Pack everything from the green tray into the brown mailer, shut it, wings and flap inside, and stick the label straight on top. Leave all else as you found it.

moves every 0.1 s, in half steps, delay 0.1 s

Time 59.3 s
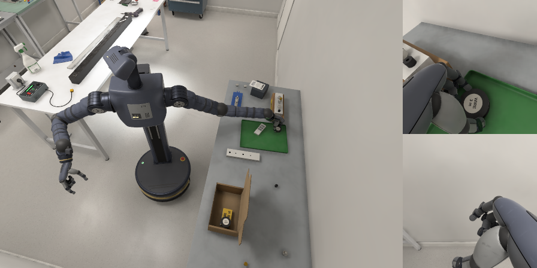C554 R338770364556577469452500412047t515504624i515589626m506543575r490540566l479539560e280759465 L640816493522595478427501432033t515487625i515422625m506456568r490460560l479461555e531768495

Lm500500497r500499497l500499498
hold
L500494500
L498484499m500499498r500499499l500499499
L496466495e498496515
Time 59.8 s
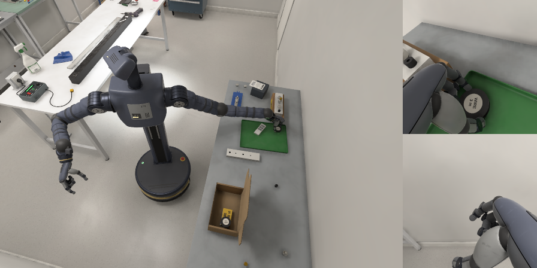C554 R338770364556577469452500412047t515504624i515589626m506543575r490540566l479539560e280759465 L640814493522595478427501432033t515487625i515422625m506456564r490459557l478460552e531768496

L491448492
L481434482r499499499l500499499
L467428466499502502500
L453436451497506501500
L442452437497510501500
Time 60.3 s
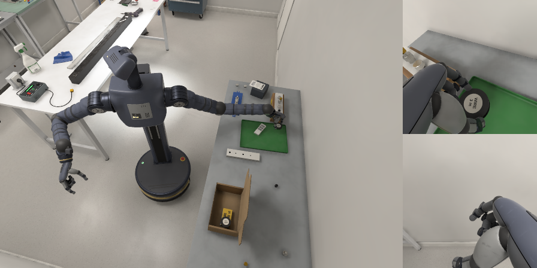C554 R338770364556577469452500412047t515504624i515589626m506543575r490540566l479539560e280759465 L633797485521595477426500433033t515487625i515422625m506455563r490458556l478458551e527771499

L434470431497514501500
L430482426496516500500
L427492424495516501500e466534503
L427494424495516501500e468530502
L427494424496516500500e470528496
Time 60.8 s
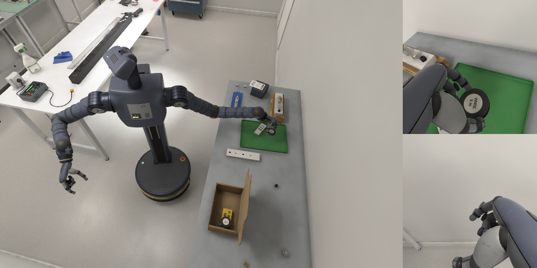C554 R338770364556577469452500412047t515504624i515589626m506543575r490540566l479539560e280759465 L614792466519594471418499443033t515487625i515422625m506455563r490458556l478458551e519780500

L426494421494516499500e472526493
L426494421493516500500
L426494421495516501500
L428494422496516500500
L428494422496518500500
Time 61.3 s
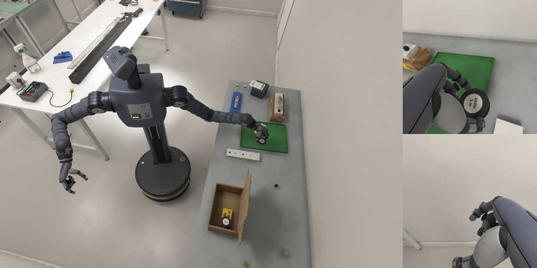C554 R338770364556577469452500412047t515504624i515589626m506543575r490540566l479539560e280759465 L594790444515592464410498456033t515487625i515422625m506455563r490458556l478458551e511787497

L428494422496518500500e485512486
L428494422496516500500e488510486
L427494424495516501500e489512479
L427494424493516500500e491514476
L429494423496516500500e493510473
